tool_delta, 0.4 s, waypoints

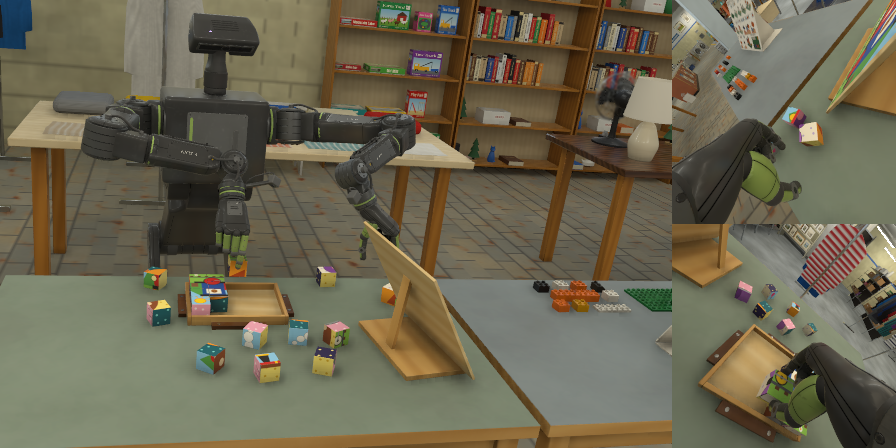R -161 646 1548, -1 100 -1, 24 -1 -97, 22, tips 15 20 124, 15 71 125, 7 43 69, -10 41 61, -21 40 55. L 174 652 1662, -8 100 1, -99 -8 10, 34, tips 15 -13 125, 15 -81 126, 6 -43 74, -10 -40 66, -21 -39 59. Base. Camera 742, 4 33 94, 99 -11 0

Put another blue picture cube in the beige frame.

R501500501500500502485t500505499i501495499m500500500r500500500l500500500 L438408511508501462501t500500500i500500500m500500500r500500500l500500501 B500500500
